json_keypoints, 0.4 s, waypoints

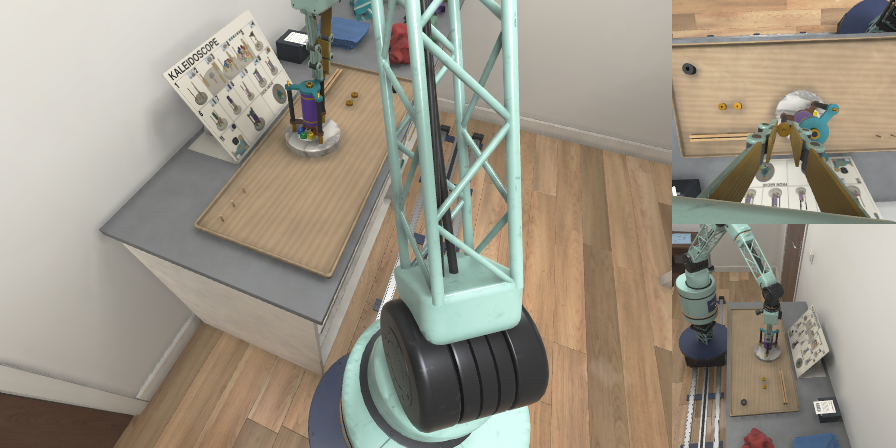R 775 -344 222, -1 0 -100, -35 94 0, 27. Base. Camera 37 166 718, 46 -35 -82, -61 -79 0
{"arm": {"points": [776.3, -344.1, 341.6, 783.2, -366.1, 221.6, 767.1, -322.5, 221.7]}, "base": [0.0, 0.0, 0.000]}

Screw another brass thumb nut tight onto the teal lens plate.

{"arm": {"points": [776.3, -344.1, 345.2, 784.8, -370.6, 225.1, 765.5, -318.0, 225.2]}, "base": [0.1, -0.1, 0.000]}
